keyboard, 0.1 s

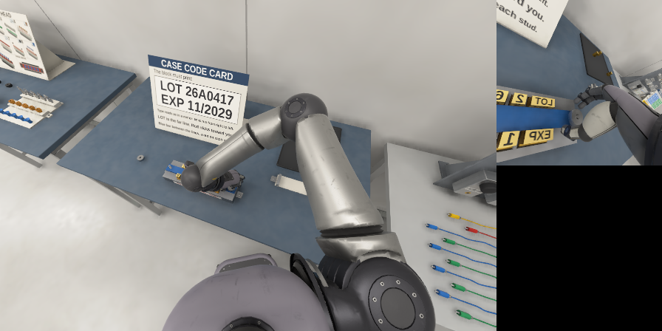R -62 590 273, -1 100 0, 85 1 52, 43, tips 12 12 104, 20 67 105, 5 67 105, -8 34 55. Base. Head -10 59. Camera 647, 0 86 52, 100 0 0

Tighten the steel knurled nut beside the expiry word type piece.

> q11
